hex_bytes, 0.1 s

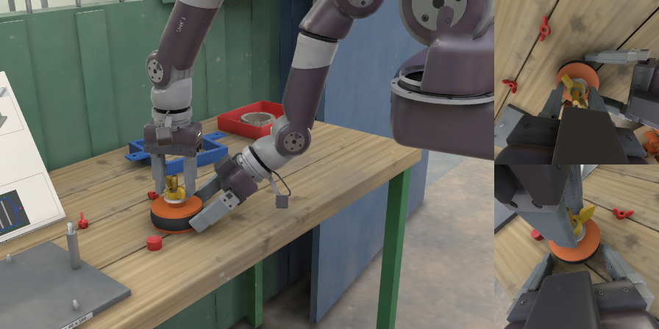R -98 489 967, -77 63 -7, -9 0 100, 94. L -138 440 965, -2 100 1, 98 2 -22, 47. Base. Camera 1312, -1 38 92, 100 1 0

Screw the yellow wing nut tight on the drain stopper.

8157FE81D8008008000008008008008008008007FE800800800
